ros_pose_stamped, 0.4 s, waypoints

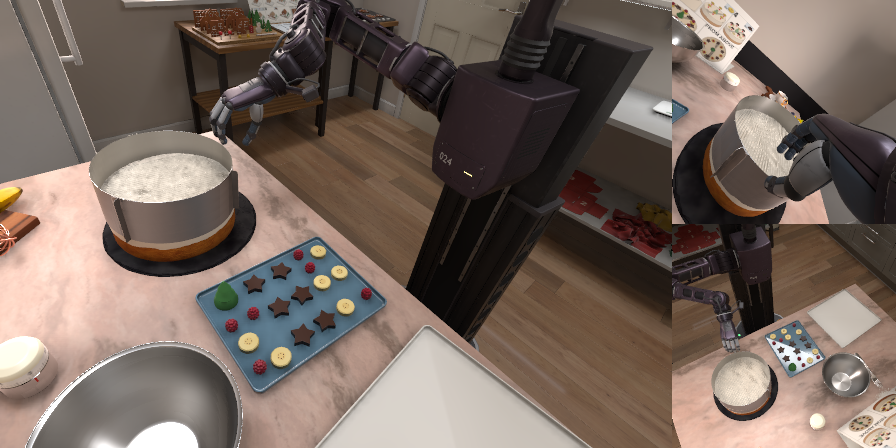R 501 -232 183, 27 -2 -96, 96 -9 27, 30, tips 13 18 104, 18 61 105, 3 61 105, -10 61 102, -23 63 92. Base. Camera 705 366 527, -47 -59 -66, -83 54 11
pose: {position: {x: 0.5009, y: -0.2317, z: 0.1831}, orientation: {x: 0.732, y: 0.668, z: 0.093, w: 0.100}}
gripper: {position: 0.0302}
thumb: {thumb_x: 0.0128, thumb_y: 0.0179, thumb_z: 0.1043}
index: {index_x: 0.0178, index_y: 0.0608, index_z: 0.1051}
middle: {middle_x: 0.0032, middle_y: 0.0606, middle_z: 0.1052}
ring: {ring_x: -0.0105, ring_y: 0.0611, ring_z: 0.1021}
little: {little_x: -0.0232, little_y: 0.0629, little_z: 0.0919}
base: {forward: 0.0000, left: 0.0000, turn_left: 0.000}

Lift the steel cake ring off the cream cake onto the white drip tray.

pose: {position: {x: 0.5146, y: -0.2336, z: 0.1137}, orientation: {x: 0.726, y: 0.662, z: 0.127, w: 0.139}}
thumb: {thumb_x: 0.0129, thumb_y: 0.0177, thumb_z: 0.1043}
middle: {middle_x: 0.0032, middle_y: 0.0604, middle_z: 0.1053}
ring: {ring_x: -0.0105, ring_y: 0.0606, ring_z: 0.1021}
base: {forward: -0.0001, left: 0.0000, turn_left: 0.000}
